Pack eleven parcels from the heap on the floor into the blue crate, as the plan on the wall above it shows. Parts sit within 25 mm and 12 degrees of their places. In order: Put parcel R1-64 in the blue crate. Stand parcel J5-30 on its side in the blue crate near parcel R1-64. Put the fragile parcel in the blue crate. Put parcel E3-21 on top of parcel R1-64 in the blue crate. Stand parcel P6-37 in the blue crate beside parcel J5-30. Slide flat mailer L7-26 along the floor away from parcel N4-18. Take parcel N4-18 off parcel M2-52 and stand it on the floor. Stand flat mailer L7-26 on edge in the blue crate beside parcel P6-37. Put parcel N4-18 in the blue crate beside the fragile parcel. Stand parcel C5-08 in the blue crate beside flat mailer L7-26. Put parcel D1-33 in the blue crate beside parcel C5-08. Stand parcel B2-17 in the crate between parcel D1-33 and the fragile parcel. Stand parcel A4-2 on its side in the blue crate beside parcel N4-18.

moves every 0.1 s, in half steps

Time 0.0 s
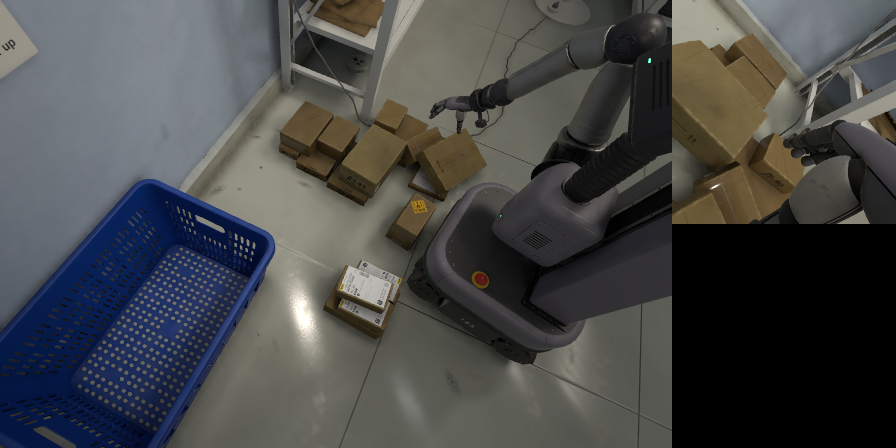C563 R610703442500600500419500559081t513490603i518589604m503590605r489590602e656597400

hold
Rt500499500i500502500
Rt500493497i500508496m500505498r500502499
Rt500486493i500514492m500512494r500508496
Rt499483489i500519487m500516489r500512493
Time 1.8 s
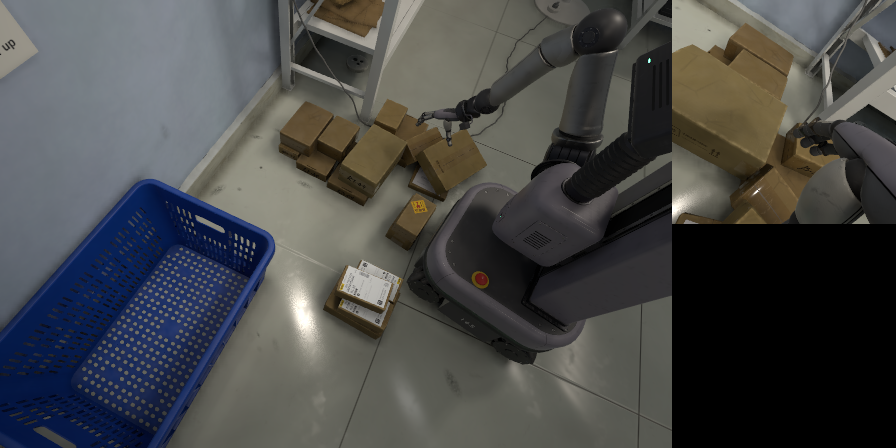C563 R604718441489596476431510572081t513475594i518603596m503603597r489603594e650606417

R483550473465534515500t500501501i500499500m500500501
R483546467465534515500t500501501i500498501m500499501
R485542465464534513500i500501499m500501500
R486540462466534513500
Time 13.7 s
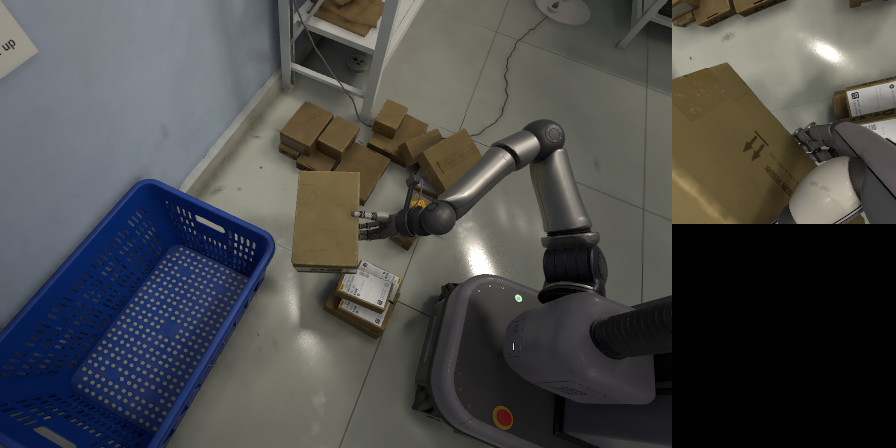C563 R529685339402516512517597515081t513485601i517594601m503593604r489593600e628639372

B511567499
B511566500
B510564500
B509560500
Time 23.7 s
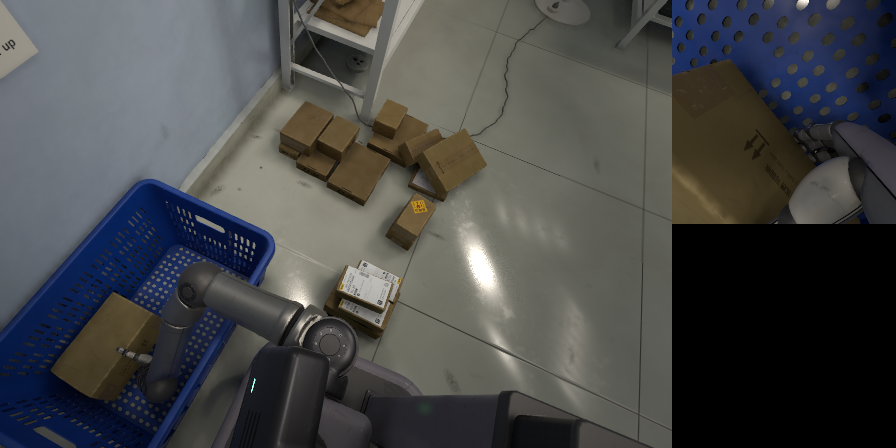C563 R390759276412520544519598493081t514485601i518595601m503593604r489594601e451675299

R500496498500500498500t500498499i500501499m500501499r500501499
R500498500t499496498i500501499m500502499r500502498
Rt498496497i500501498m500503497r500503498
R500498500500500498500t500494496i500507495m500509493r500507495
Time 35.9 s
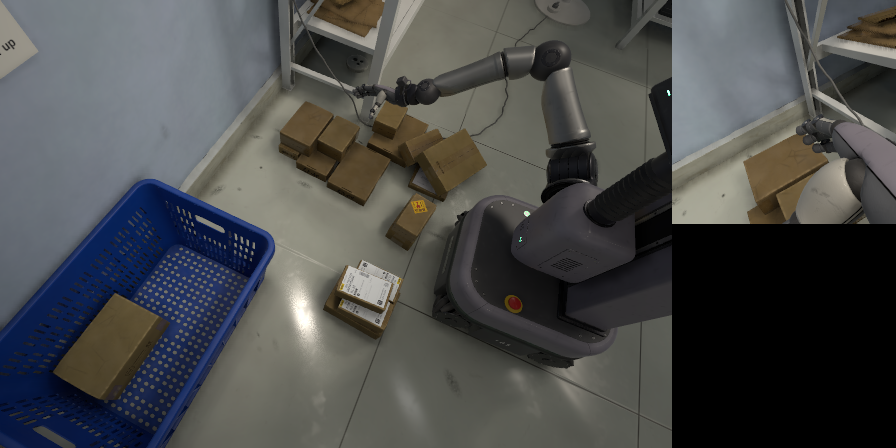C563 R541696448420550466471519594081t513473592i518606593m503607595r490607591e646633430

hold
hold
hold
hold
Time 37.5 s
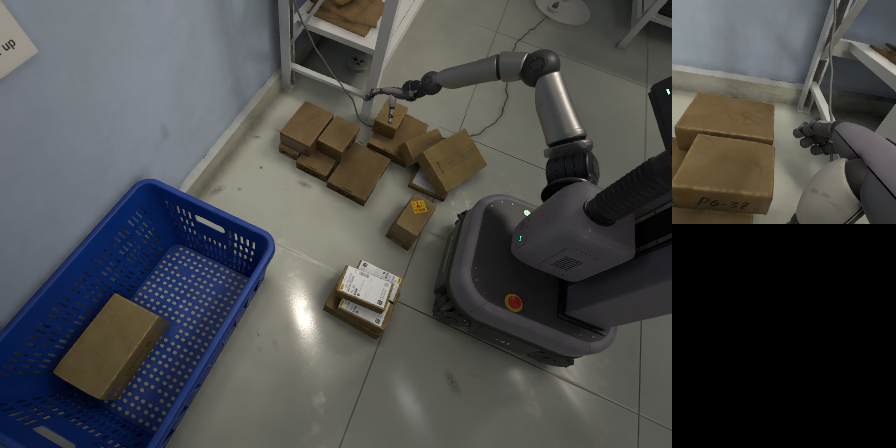C563 R561722469458584466438502579081t513476595i518603596m503603597r490604593e649644437

R558552551529470476500
R556550552529470476500
R557546554529470476500
R557542556529470476500
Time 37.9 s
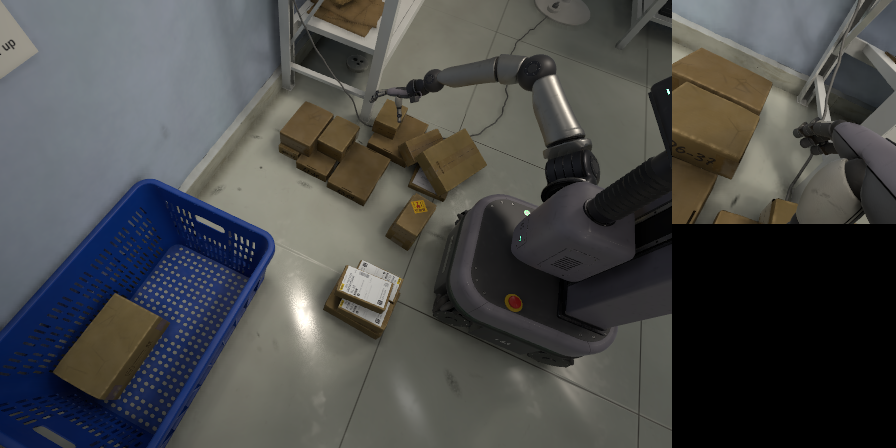C563 R571731478476594475426499567081t513476595i518603596m503603597r490604593e651649439

R556538558529470476500
R552532559531470476500
R548526560531472478500
R542520560532474480500
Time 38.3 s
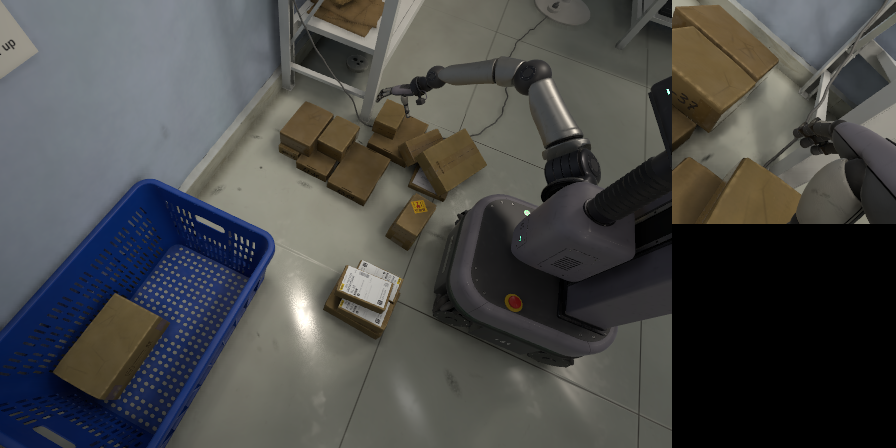C563 R580736488492599488415499553081t513476595i518603596m503603597r490604593e651654440

R534514551527478483500
R523508544521484486500
R513502528515490492500
hold
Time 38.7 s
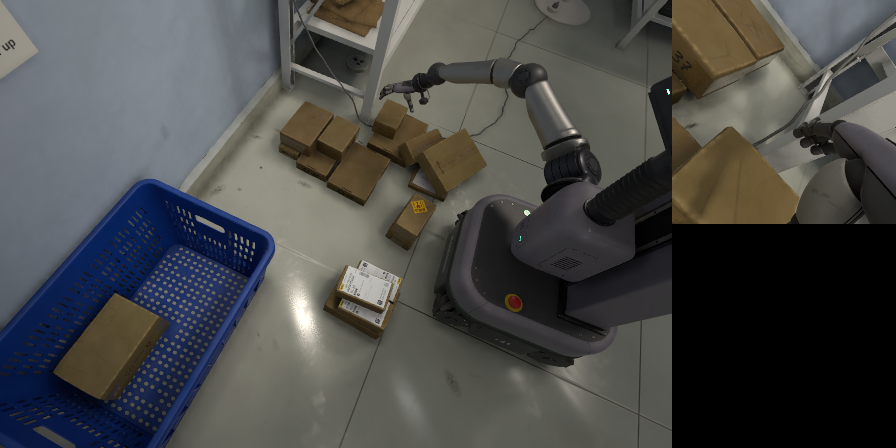C563 R584738495499600499411500545081t513476595i518603596m503603597r490604593e651657441

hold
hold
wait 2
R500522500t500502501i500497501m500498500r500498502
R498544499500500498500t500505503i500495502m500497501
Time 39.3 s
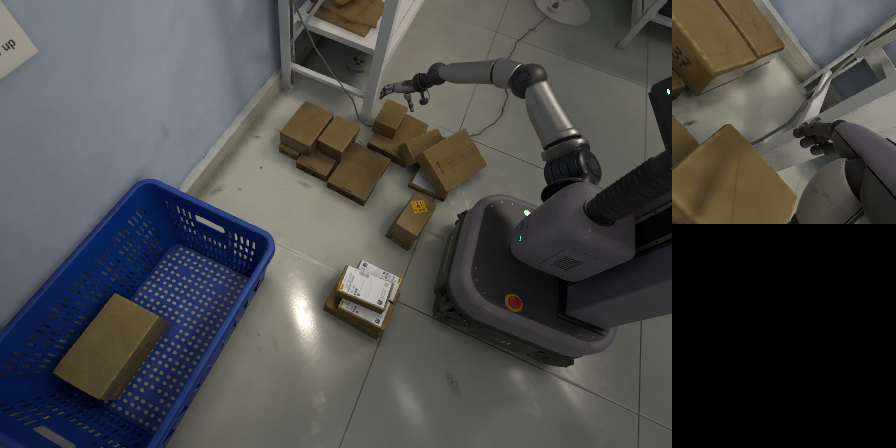C563 R584739495499600500411499545081t513476595i518602596m503603597r490603594e651658441

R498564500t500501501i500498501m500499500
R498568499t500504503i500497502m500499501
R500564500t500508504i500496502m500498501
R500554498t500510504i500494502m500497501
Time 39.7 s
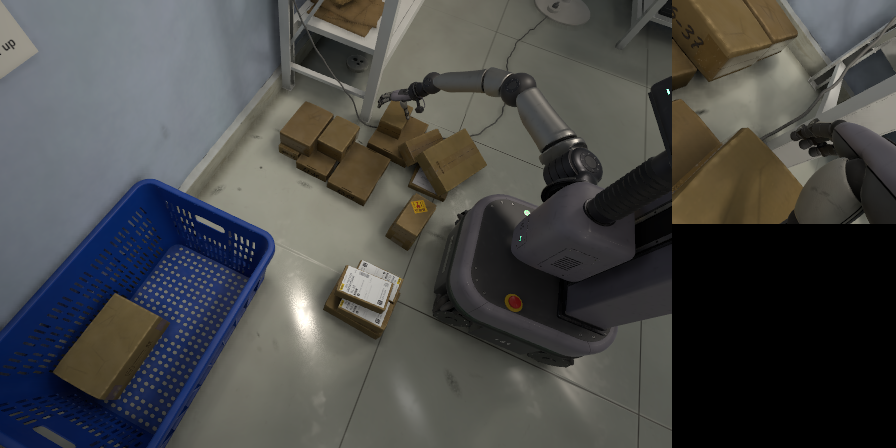C563 R584749495500600500411500545081t512481599i518598599m503601598r490602595e648666441

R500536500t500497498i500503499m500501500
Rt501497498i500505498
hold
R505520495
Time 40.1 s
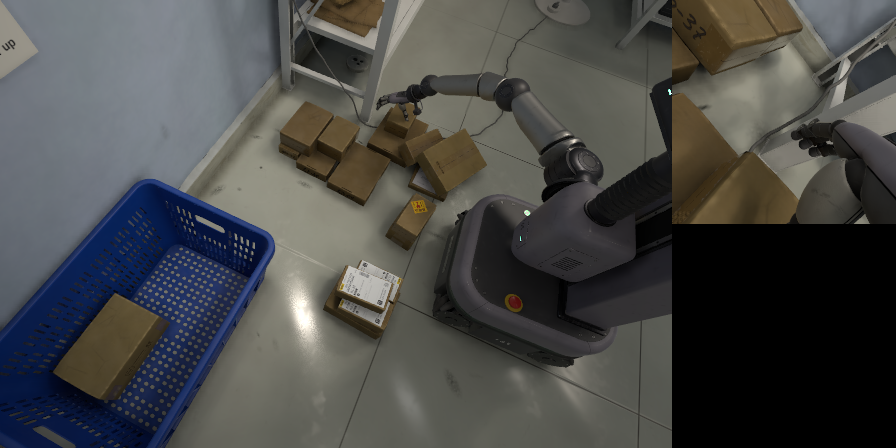C563 R583752496502600500411502545081t512477596i518600597m503601598r490602595e646669440

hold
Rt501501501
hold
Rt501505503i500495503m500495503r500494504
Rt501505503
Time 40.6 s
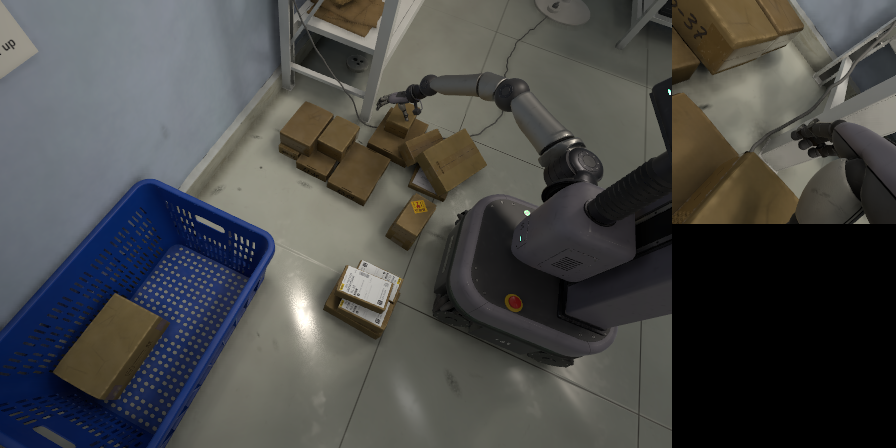C563 R583752496502600499411502545081t512477596i518598599m503599600r490599597e645669440

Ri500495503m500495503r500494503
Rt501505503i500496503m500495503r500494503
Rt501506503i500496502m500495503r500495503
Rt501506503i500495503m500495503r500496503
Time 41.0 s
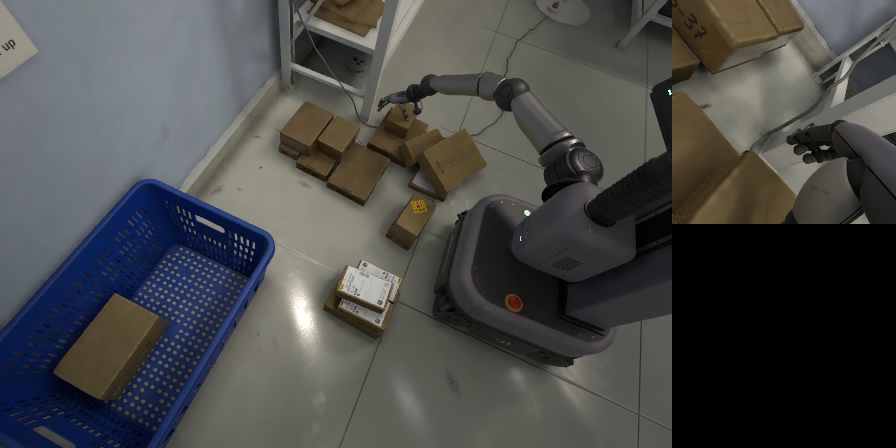C563 R583751496503600499411503545081t512478597i518593602m503593604r490592601e645669440

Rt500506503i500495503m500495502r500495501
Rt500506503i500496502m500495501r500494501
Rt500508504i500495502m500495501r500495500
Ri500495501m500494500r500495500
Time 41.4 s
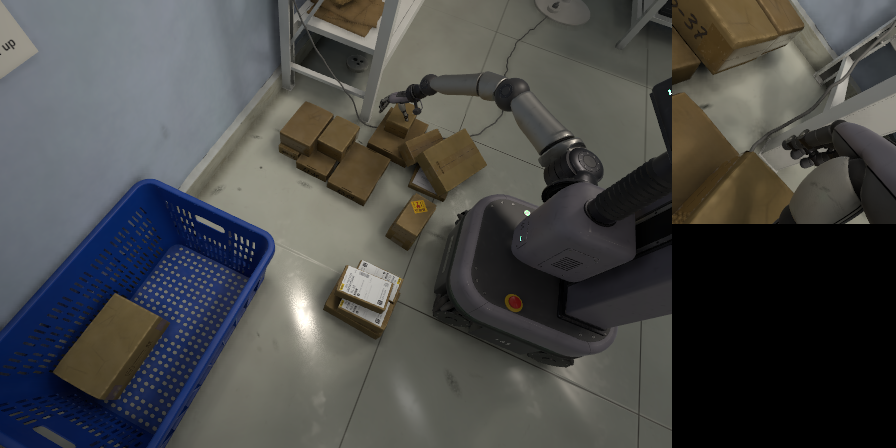C563 R583751496503600499411503545081t512478598i518586605m503587605r490586602e645669440

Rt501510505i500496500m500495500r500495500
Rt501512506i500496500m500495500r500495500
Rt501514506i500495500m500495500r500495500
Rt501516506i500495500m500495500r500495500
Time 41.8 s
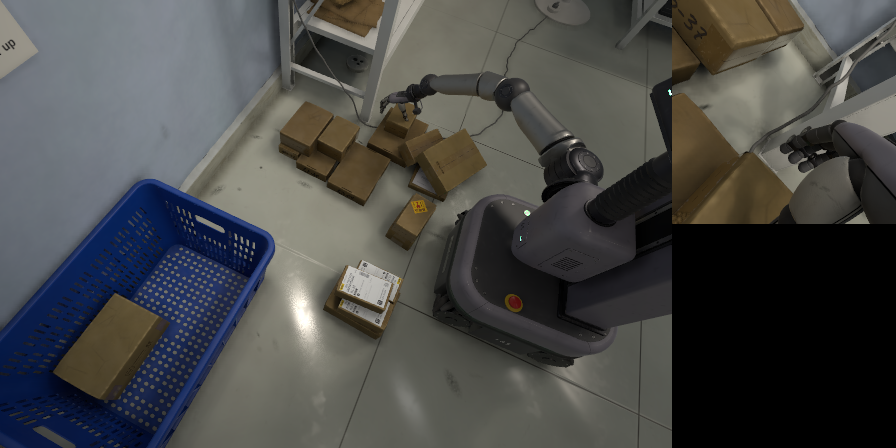C563 R583751496503600499411503545081t512478598i517580605m503580605r490579602e645669440

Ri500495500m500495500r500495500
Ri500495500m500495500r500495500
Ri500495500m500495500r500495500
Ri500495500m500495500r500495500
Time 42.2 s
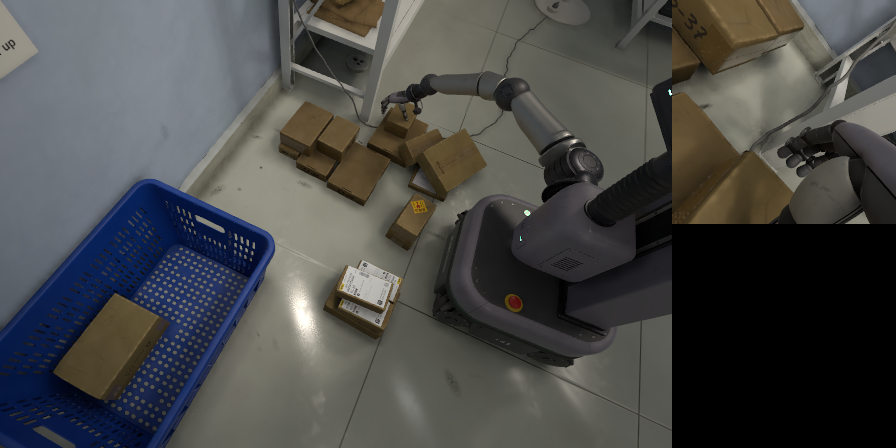C563 R583751496503600499411503546081t512480599i517574605m504574605r490573602e645669440

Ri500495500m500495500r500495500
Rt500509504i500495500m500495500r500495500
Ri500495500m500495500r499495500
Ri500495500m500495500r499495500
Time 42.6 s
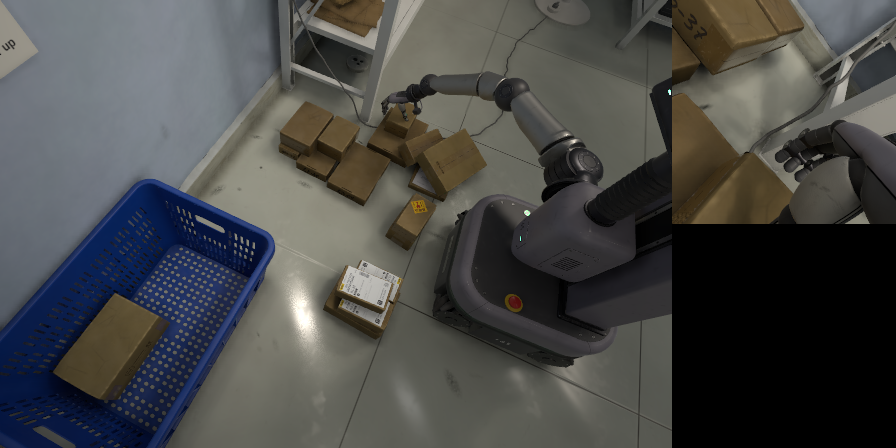C563 R583751496503600499411503545077t512478598i517568605m504568605r489567602e645669440

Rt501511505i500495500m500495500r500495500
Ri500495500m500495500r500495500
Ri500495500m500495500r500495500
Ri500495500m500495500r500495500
